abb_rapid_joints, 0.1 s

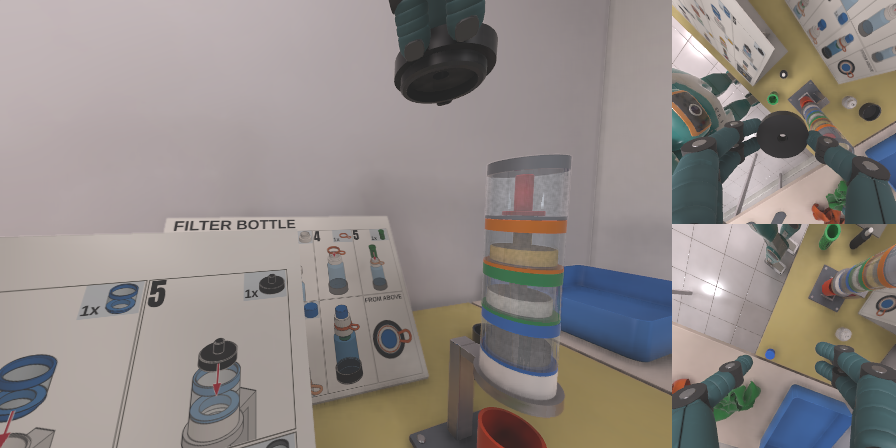R joints 109 115 -66 124 120 -103 2, 302 -383 337, 0 0 -100, 80 60 0, 68, tips 0 -43 145, 12 42 146, -12 42 146. L joints 131 30 -65 91 -61 97 60, 332 -96 376, -4 -7 -100, 82 -58 0, 47, tips 0 32 145, 12 -32 146, -12 -32 146. Torso joints 451. Base. Camera 196 -12 281, 99 -13 -7, -13 -99 0
T_ROB_R: MoveAbsJ [109.4,115.2,-65.8,124.3,120.4,-103.5,1.7], vmax, fine, tool0;
T_ROB_R: g_MoveTo 68.2;
T_ROB_R: Set_thumb [0.0,-43.1,144.8];
T_ROB_R: Set_index [11.5,42.1,146.3];
T_ROB_R: Set_middle [-11.5,42.2,146.3];
T_ROB_L: MoveAbsJ [130.6,29.9,-65.0,90.9,-61.0,96.7,60.2], vmax, fine, tool0;
T_ROB_L: g_MoveTo 46.8;
T_ROB_L: Set_thumb [0.0,32.0,144.9];
T_ROB_L: Set_index [11.5,-31.7,146.4];
T_ROB_L: Set_middle [-11.5,-32.1,146.3];
Set_torso [451.0];
Set_base [0.0,0.0,0.0];

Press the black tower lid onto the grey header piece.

T_ROB_R: MoveAbsJ [109.4,115.3,-65.9,124.3,120.4,-103.4,1.6], vmax, fine, tool0;
T_ROB_R: g_MoveTo 68.6;
T_ROB_R: Set_thumb [0.0,-43.3,144.8];
T_ROB_R: Set_index [11.5,41.7,146.3];
T_ROB_R: Set_middle [-11.5,42.1,146.3];
T_ROB_L: MoveAbsJ [132.4,20.6,-64.8,80.5,-62.9,97.4,50.7], vmax, fine, tool0;
T_ROB_L: g_MoveTo 32.2;
T_ROB_L: Set_thumb [0.0,8.4,137.9];
T_ROB_L: Set_index [11.5,-12.8,141.4];
T_ROB_L: Set_middle [-11.5,-12.2,141.3];
